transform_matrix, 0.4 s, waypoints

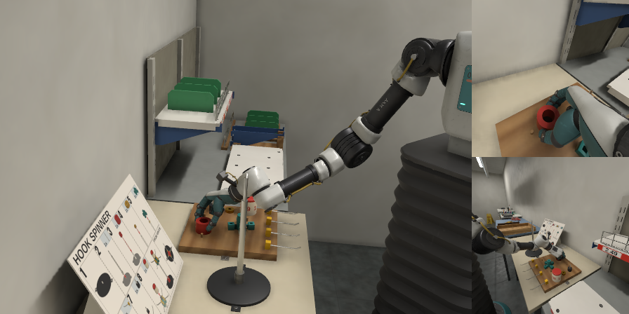R 425 -580 29, 47 -5 -88, -11 -99 0, 45, tips 15 16 125, 24 76 125, 6 76 125, -10 40 66, -21 39 60. Base. Camera 1223 509 764, -60 -72 -35, -78 62 6
matrix: 0.878 -0.112 0.465 0.425 -0.099 -0.994 -0.051 -0.580 0.468 -0.002 -0.884 0.029; gripper: 0.045; thumb: 0.015 0.016 0.125; index: 0.024 0.076 0.125; middle: 0.006 0.076 0.125; ring: -0.010 0.040 0.066; little: -0.021 0.039 0.060
base: 0.000 0.000 0.000

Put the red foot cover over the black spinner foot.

matrix: 0.878 -0.112 0.466 0.425 -0.099 -0.994 -0.051 -0.580 0.468 -0.002 -0.884 0.029; gripper: 0.026; thumb: 0.017 0.042 0.119; index: 0.023 0.063 0.123; middle: 0.006 0.065 0.122; ring: -0.010 0.040 0.063; little: -0.021 0.039 0.057
